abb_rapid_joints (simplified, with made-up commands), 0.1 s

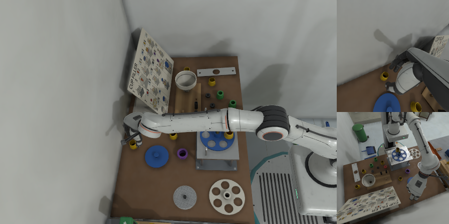R joints 1 53 49 -46 60 54, 907 -86 104, 14 11 -98, 58 -81 -1, 50, tips 21 30 177, 34 102 178, 9 102 178, -14 57 94, -30 55 85. Torso joints 376. Base. Camera 596 445 1173, 13 -53 -84, -99 -8 -10
MoveAbsJ [1.5,53.0,49.2,-46.0,59.8,53.9], v10, fine, tool0;
g_MoveTo 50.5;
Set_thumb [20.9,30.5,176.7];
Set_index [34.0,102.4,178.3];
Set_middle [9.1,102.2,177.6];
Set_ring [-13.9,57.3,93.9];
Set_little [-29.8,55.5,84.8];
Set_torso [376.2];
Set_base [0.0,0.0,0.0];

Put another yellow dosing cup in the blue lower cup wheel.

MoveAbsJ [1.6,54.7,49.7,-45.8,56.0,56.7], v200, fine, tool0;
g_MoveTo 50.3;
Set_thumb [21.0,30.5,176.8];
Set_index [34.0,102.5,178.2];
Set_ring [-13.9,57.3,94.0];
Set_little [-29.4,55.5,84.9];
Set_base [-0.1,0.0,0.0];
